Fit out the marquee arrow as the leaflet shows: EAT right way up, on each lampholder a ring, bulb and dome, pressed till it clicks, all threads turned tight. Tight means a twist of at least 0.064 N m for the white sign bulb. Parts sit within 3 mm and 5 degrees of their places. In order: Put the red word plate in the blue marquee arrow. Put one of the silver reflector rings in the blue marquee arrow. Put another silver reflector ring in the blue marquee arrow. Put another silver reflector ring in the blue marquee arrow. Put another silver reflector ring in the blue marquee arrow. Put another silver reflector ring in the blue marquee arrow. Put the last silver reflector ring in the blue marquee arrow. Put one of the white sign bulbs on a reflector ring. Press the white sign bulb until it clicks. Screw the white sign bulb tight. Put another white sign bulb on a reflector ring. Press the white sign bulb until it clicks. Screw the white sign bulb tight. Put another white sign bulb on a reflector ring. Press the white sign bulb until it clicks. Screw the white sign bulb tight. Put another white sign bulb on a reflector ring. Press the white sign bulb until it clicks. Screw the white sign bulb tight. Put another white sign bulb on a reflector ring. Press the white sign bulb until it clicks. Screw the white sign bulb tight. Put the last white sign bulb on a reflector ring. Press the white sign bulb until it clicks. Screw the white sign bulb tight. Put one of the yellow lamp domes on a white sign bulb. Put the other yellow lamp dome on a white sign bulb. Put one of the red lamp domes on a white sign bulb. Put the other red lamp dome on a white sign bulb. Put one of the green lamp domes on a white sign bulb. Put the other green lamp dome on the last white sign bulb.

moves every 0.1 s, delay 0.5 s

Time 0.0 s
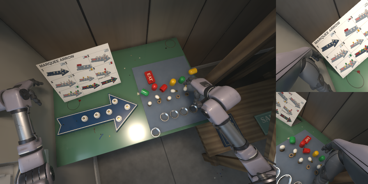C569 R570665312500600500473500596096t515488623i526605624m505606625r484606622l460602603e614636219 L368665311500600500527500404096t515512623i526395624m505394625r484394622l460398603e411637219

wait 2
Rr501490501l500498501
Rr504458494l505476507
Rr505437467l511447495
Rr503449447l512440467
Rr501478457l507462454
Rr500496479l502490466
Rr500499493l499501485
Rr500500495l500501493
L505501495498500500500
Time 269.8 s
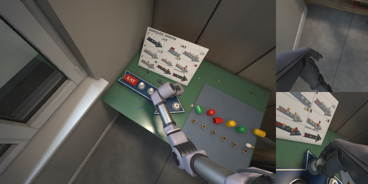C569 R555711332500600501591500541017t515531624i522564625m505562625r488542556l472540552e545652242 L456770141530561427520421442096t515512623i526395624m505394625r484394622l460398603e462643152

R501499500499550500500t500499500i500501500m500501500r500499500l500500501
R501499499499533500500r500499501l500500501
R501499499499514501500i500501500
R500500499499503501500t501499500i500501500m500500499
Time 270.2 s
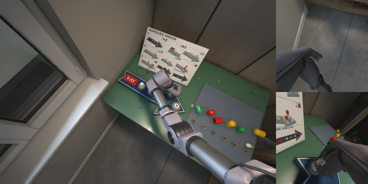C569 R555712333500600501595500468017t515531624i522564625m505562625r488542556l472540552e540643262 L456770141530561427520421442096t515512623i526395624m505394625r484394622l460398603e462643152

Rt501498500i500503500m500502500
Rt501494500i501506500m500507500r500499502l500499502
Rr500499505l500499504
R500500499r500498506l500498505
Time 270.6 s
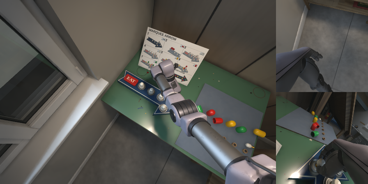C569 R555711333501600501556500417021t514529624i522565625m505565625r488542556l472540552e541631280 L457770141530561427520421442096t515512623i526395624m505394625r484394622l460398603e462644152

R500500500500498500500r500499506l500499504
R500500500500481500500r500500504l500499503
R499501501500462500500r500500503l500500502
R499502498500452500500l500500502
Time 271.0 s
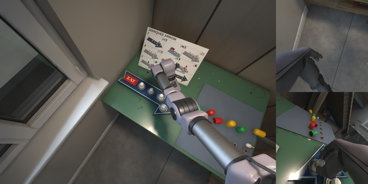C569 R555711333500600500554500416026t515526624i522568625m505567625r488542557l472540552e542630281 L457770141530561427520421442096t515512623i526395624m505394625r484394622l460398603e462643152

R500501499500450500500
R500500499500448499500
R499500500501449499500
R499500499501448500500
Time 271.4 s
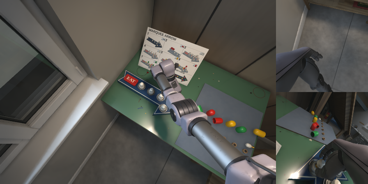C569 R555711333500600500563500423034t515522624i523571625m505571625r489540564l473538558e541633278 L457770141530561427520421442096t515512623i526395624m505394625r484394622l460398603e462644152

R500500499501449500500
R500500499501450500500
R500500499501450500500
R501500499501449500500
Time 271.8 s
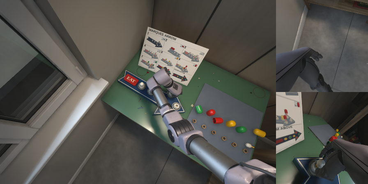C569 R555711333500600499599500484034t515522624i523571625m505571625r489540566l473538559e541645259 L457770141530561427520421443096t515512623i526395624m505394625r484394622l460398603e462643152

R501500499501449500500
R501499500501449501500
R501499500501449501500
R501499500501449501500
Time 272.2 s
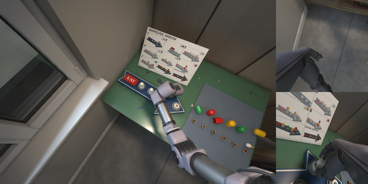C569 R555712333500600499583500556034t515522624i523571625m505571625r489540566l473538560e546652239 L456770141530561427520421443096t515512623i526395624m505394625r484394622l460398603e462643152

R500499500500449501500
R501499500500450501500
R501499500500448501500
R501499500500448501500
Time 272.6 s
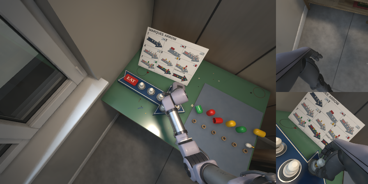C569 R555712332500600499522500598034t515522624i523571625m505571625r489540566l473538560e559654228 L456770141530561427520421443096t515512623i526395624m505394625r484394622l460398603e462643152

R500499501499449502500t500501500m500499500
R500499501499449502500t500504500i500496500m500496500
R501498501499449501500t500508500i499493500m500492500
R501499500499449500500t500510500i499490500m500495500
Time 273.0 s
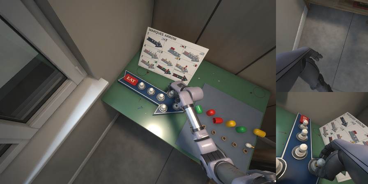C569 R555712332501600500450500587034t515522624i523571625m505571625r489540566l473538560e576652233 L456770141530561427520421442096t515512623i526395624m505394625r484394622l460398603e462643152

R500499501499453501500t500504500i500496500m500495500
R500499500499486501500t500503500i500501500m500501500
R500499500499525500500t500504499i500498499m500498499
R501501497499546500500t500512496i500494498m500495498r500500497l500500497
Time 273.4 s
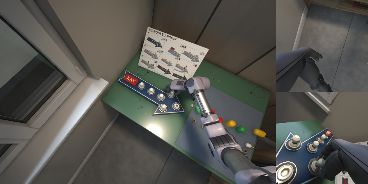C569 R555712332500600500404500529032t515523624i523570625m505570625r489540566l473538560e582647249 L457770141530561427520421442096t515512623i526395624m505394625r484394622l460398603e462643152

R499501498500550500500t501515495i499490497m500491497
R499500500500552500500t502514495r500500497
R499500500501552501500t502514496r500500497l500500498
R499500500501551501500l500500498
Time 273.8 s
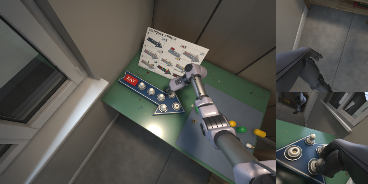C569 R555711333499600501403500476021t516528625i522565625m505564625r489540566l473538560e576642265 L456770141530561427520421442096t515512623i526395624m505394625r484394622l460398603e462644152

R499500500501551500500r500500497l500500498
R499500501501552499500t502515495r500501497l500500498
R499500501501551499500
R499500501501551499500r500501498l500501498
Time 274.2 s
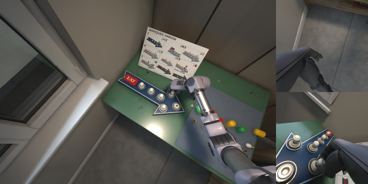C569 R555712332501600499411501545017t514531624i522564625m505564625r489540563l473538557e583648245 L457770141530561427520421442096t515512623i526395624m505394625r484394622l460398603e462643152

R499500501501552499500
R500500501500551499500r500501498l500501498
R500500501500550499500
R500500502500552499500
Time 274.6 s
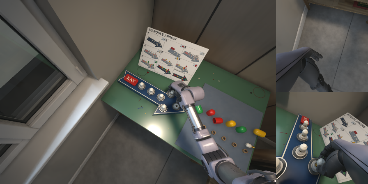C569 R555712332500600499465500594017t515531624i522564625m505563625r489540559l473538554e573653231 L456770141530561427520421443096t515512623i526395624m505394625r484394622l460398603e462643152

R500500502500551499500t502515495r500501499l500501499
R501500501500551499500
R501500501500552499500
R501500501499551499500
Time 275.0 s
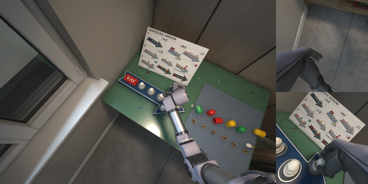C569 R555712332499600500538500592017t515531624i522564625m505563625r488541557l473539552e556654229 L456770141530561427520421443096t515512623i526395624m505394625r484394622l460398603e462643152

R501499501499551500500
R501499501499551500500
R501499501499551500500t502513497i500494499m500495498
R501499501499550500500t501505499i500498499m500498499
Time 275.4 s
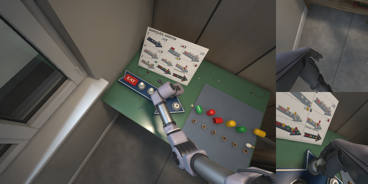C569 R555712333499600501591500540017t515531624i522563625m505563625r488543556l472540551e545652242 L456770141530561427520421442096t515512623i526395624m505394625r484394622l460398603e462643152

R502499500499548500500t500499500i500501500m500501500
R501499500498532500500
R501499500499514500500t500499500i500501500
R500500499499503501500i500501500m500501500
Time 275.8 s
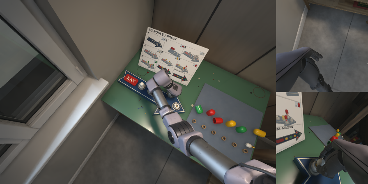C569 R555712333500600501594501467017t515531624i522563625m505563625r488543555l472540551e540643263 L456770141530561427520421442096t515512623i526395624m505394625r484394622l460398603e462643152

R500500499t501498500i500503500m500502500
Rt501494500i500505500m500506500r500499503l500499502
Rt501494500r500498506l500499504
Rt500496500i500503500r500497507l500499505
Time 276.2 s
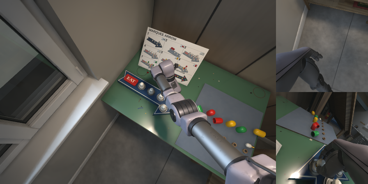C569 R555712333501600500556500417021t514529624i522565625m505565625r488543555l472540551e541630281 L457770141530561427520421442096t515512623i526395624m505394625r484394622l460398603e462644152

R500500500500498500500r500499506l500499505
R500500500500481500500r500500504l500499504
R499501500500461500500i500501500r500500503l500499503
R498502498500451500500
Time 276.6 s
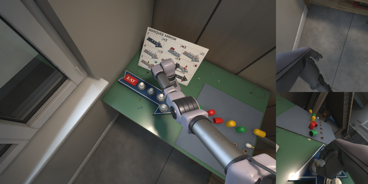C569 R555712333500600499554499416026t515526624i522567625m505567625r488542556l472540551e542629282 L457770141530561427520421442096t515512623i526395624m505394625r484394622l460398603e462643152

R499501499501449500500l500500501
R500500500501449500500
R500500500501449499500
R500500500501449499500
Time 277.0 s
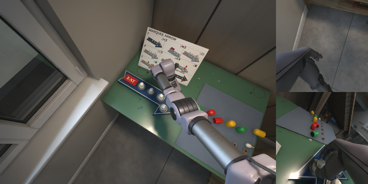C569 R556712333500600500563500422033t515522624i523570625m505571625r489540564l473538557e541632279 L457770141530561427520421442096t515512623i526395624m505394625r484394622l460398603e462644152

R500500499501449500500
R500500499501449500500
R500500499501450500500
R500499500501449500500
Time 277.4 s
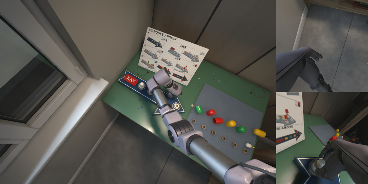C569 R555712333499600499599500485034t515522624i523571625m505571625r489540566l473538559e541645258 L457770141530561427520421442096t515512623i526395624m505394625r484394622l460398603e462643152

R500499500501449500500
R501499500501449501500
R501499500501449501500
R501499500501449501500
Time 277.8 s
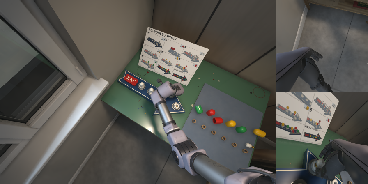C569 R555712333500600499583500556034t515522624i523571625m505571625r489540566l473538559e546652239 L457770141530561427520421443096t515512623i526395624m505394625r484394622l460398603e462643152

R500499500500448501500
R500499500500448501500
R501499500500449501500
R501499501500448502500
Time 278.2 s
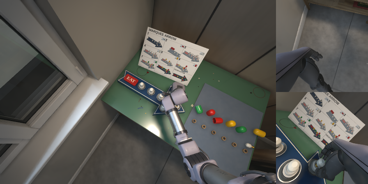C569 R555712332501600499522500598034t515522624i523571625m505571625r489540566l473538559e559654229 L456770141530561427520421443096t515512623i526395624m505394625r484394622l460398603e462643152

R501499501499449502500t500501500m500499500
R500498501499449501500t500504500i500497500m500496500
R500498501500449501500t500508500i499494500m500492500
R501499501499450501500t500510500i499491500m500496500
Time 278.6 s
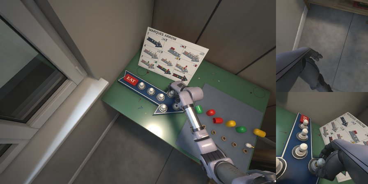C569 R555712332501600500450501586034t515522624i523571625m505571625r489540566l473538559e576652233 L457770141531561427520421442096t515512623i526395624m505394625r484394622l460398603e462643152

R500499501499453501500t500503500i500497500m500495500
R499498501499487501500t500503500m500501500
R499499500499525500500t500503499i500499500m500497499
R501501497499545499500t501512497i500495499m500496498r500500498l500500498
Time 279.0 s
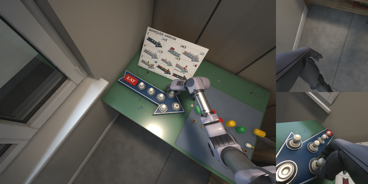C569 R555712332501600500404501527032t515523624i523571625m505570625r489540566l473538559e582647250 L457770141530561427520421442096t515512623i526395624m505394625r484394622l460398603e462643152

R499501498500551500500t502516495i499491498m500492497r500500497
R499500500500551501500t502514495l500500497
R499500499501552501500t502515495m500492497r500500497
R499500500501551500500i499492498r500500497l500500498
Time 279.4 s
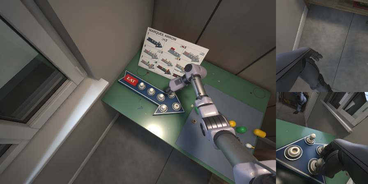C569 R555712333499600501403499476021t515528625i522565625m505564625r489540566l473538559e575642265 L456770141530561427520421442096t515512623i526395624m505394625r484394622l460398603e462644152

R499500500501551500500l500500498
R499500501501551500500r500500497l500500498
R499500501501551500500
R499500501501552499500t503515496r500501497l500501498
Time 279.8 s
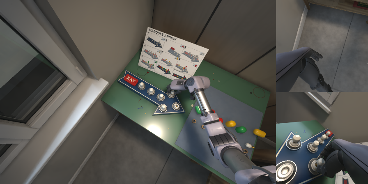C569 R555712332500600499410501544017t514531624i522564625m505563625r489540563l473538557e583648246 L457770141530561427520421442096t515512623i526395624m505394625r484394622l460398603e462644152

R499500501501551499500
R499500501500550499500
R499500502500552499500m500493498r500501499l500501498
R500500502500551499500
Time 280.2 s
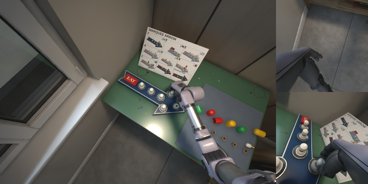C569 R555712332499600499465500594017t514531624i522564625m505563625r489540560l473538554e573653231 L456770141530561427520421443096t515512623i526395624m505394625r484394622l460398603e462643152

R500500502500550499500
R500500502500552499500r500501499l500501500
R500500502500552499500
R501500502499551499500
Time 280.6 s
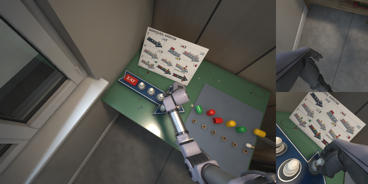C569 R555712332499600500539501592017t515531624i522564625m505563624r488541557l473539553e556654229 L457770141530561427520421443096t515512623i526395624m505394625r484394622l460398603e462643152

R501500502499552499500
R501500501499552499500
R501500501499550499500t502513496i500494498m500495498
R502500501499550500500t501505499i500498499m500498499
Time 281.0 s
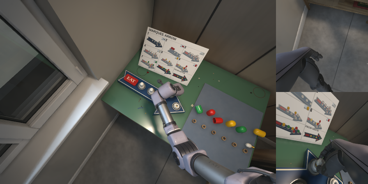C569 R555712332499600500591501541017t515531624i522564625m505562625r488542556l472540551e545652242 L456770141530561427520421442096t515512623i526395624m505394625r484394622l460398603e462643152

R502499500499550500500t500499500i500501500m500500499
R502499500499533500500m500501500
R501499500499513500500t501499500i500501500
Ri500501500
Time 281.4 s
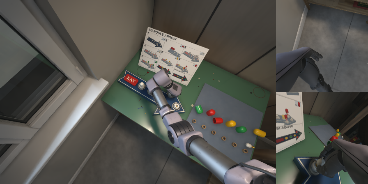C569 R555712333500600501594500467017t515531624i522564625m505562625r488543555l472540551e540643263 L456770141530561427520421442096t515512623i526395624m505394625r484394622l460398603e462643152

R500500500500501500500t501498500i500503500m500502500
R501500500t500494500i501506500m500506500r500499503l500499502
Rt501493500m500506500r500499505l501498505
Rt500496500r500499506l501498506
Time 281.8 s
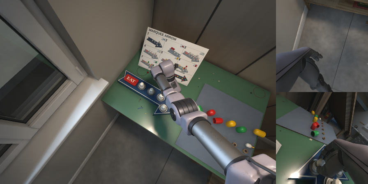C569 R555712333500600500556500417021t514529624i522565625m505564625r488543555l472540551e541630281 L457770141530561427520421442096t515512623i526395624m505394625r484394622l460398603e462644152

Rr500499506l500499505
Rm500501500r500499505l500499503
Rr500499504l500500502
R499500501
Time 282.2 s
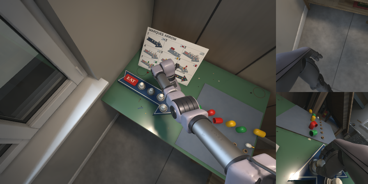C569 R555712333501600500554500416026t515526624i522568625m505567625r488542556l472540552e542629282 L457770141530561427520421442096t515512623i526395624m505394625r484394622l460398603e462643152

Rl500500501
hold
hold
R500500501500479500500
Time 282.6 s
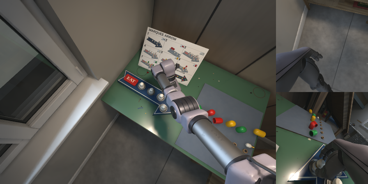C569 R556712333500600500554499416034t515522624i523571625m505571625r489541564l473538558e542629282 L457770141530561427520421442096t515512623i526395624m505394625r484394622l460398603e462643152

R500500501500457500500
R498502498500449500500
R499501499500449500500
R500500501501448499500
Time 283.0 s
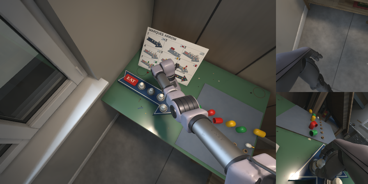C569 R555712333500600500554500416034t515522624i523571625m505571625r489540566l473538559e541629283 L457770141530561427520421442096t515512623i526395624m505394625r484394622l460398603e462643152

R499500499501449499500
R499501498501449500500
R500500499501449500500
R501500499501449500500
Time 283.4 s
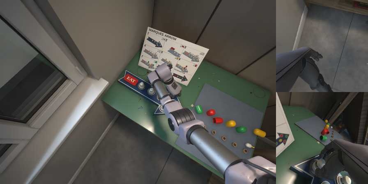C569 R555712333500600500587500451034t515522624i523571625m505571625r489540566l473538559e540639269 L456770140530561426520421443096t515512623i526395624m505394625r484394622l460398603e462643152

R500500499501449500500
R500500499501447500500
R501499500501448500500
R501499500501449501500
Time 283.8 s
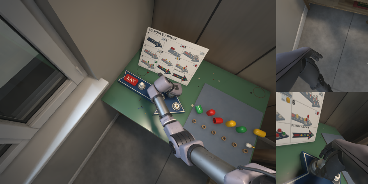C569 R555713333500600499597500525034t515522624i523571625m505571625r489540566l473538559e543650248 L456770141530561427520421443096t515512623i526395624m505394625r484394622l460398603e462643152

R501499500501448501500
R501499500501448501500
R501499500500448501500
R501499500500448501500
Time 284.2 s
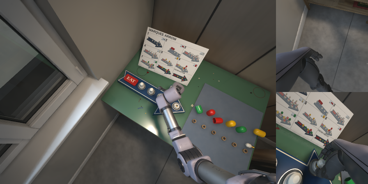C569 R554713333500600499553500585034t515522624i523571625m505571625r489540566l473538559e552654232 L456770141530561427520421443096t515512623i526395624m505394625r484394622l460398603e462643152

R500499501500448501500
R500499500500449501500
R501499501499448502500t500502500i500499500m500499500
R501499501499449502500t500505500i500496500m500495500
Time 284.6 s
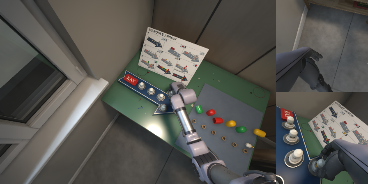C569 R555713333501600500480500598034t515522624i523571625m505571625r489540566l473538559e568654229 L457770141530561427520421443096t515512623i526395624m505394625r484394622l460398603e462643152

R501498501499449501500t500509500i499493500m500492500
R501498501499448501500t500505500i499491500m500495500
R500499501499455501500t500504500i500496500m500495500
R499499500499491500500t500499500i500499500m500498500
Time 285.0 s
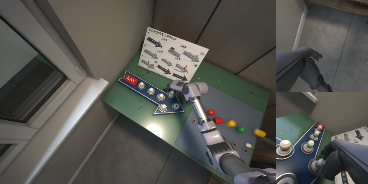C569 R555713332501600501418501557034t515522624i523571625m505571625r489540566l473538559e581649242 L457770141530561427520421442096t515512623i526395624m505394625r484394622l460398603e462643152

R500500499499528499500t501506498i500497499m500498499r500500499l500500499
R501501497499547500500t501514496i500495498m500496498r500500497l500500497
R500500499500551501500t502518494i499492497m500494497
R499500499501551501500t503516496r500500497
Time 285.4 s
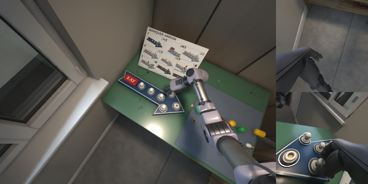C569 R555713333500600501401500485021t515529624i522566625m505565625r489540566l473538559e577643263 L457770141530561427520421442096t515512623i526395624m505394625r484394622l460398603e462643152

R498500499501552500500i499492498m500494498r500500497l500500498
R498500500501552501500t503515496l500500498
R498500500501552501500r500500497l500500498
R497500501501552500500t503516495r500501497l500500498
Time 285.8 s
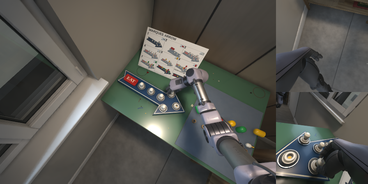C569 R555713333501600500400501507019t514530624i522565625m505563625r489540565l473538558e579645257 L457770140530561427520421443096t515512623i526395624m505394625r484394622l460398603e462643152

R497500501501551500500
R497500501501552500500r500501498l500501498
R497500502501551499500
R497500502501552499500
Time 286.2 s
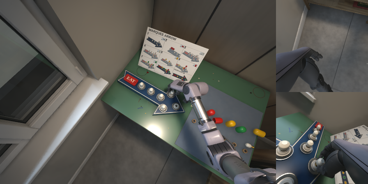C569 R555713333500600499432501573017t514531624i522564625m505562624r489540561l473538555e580651238 L457770141530561427520421443096t515512623i526395624m505394625r484394622l460398603e462643152

R498500503501551499500t504516495r500501499l500501499
R498500503500551499500
R498499503500552499500
R499499504500552499500
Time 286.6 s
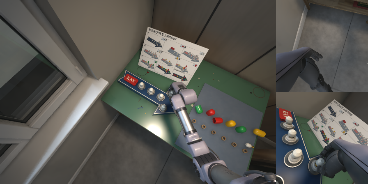C569 R555713332499600499501501600017t514531624i522564625m505562624r488541558l473538553e564654228 L457770140530561427520421443096t515512623i526395624m505394625r484394622l460398603e462643152

R499500504500552499500
R499499504500552499500
R500499504500551500500
R501499504500552500500
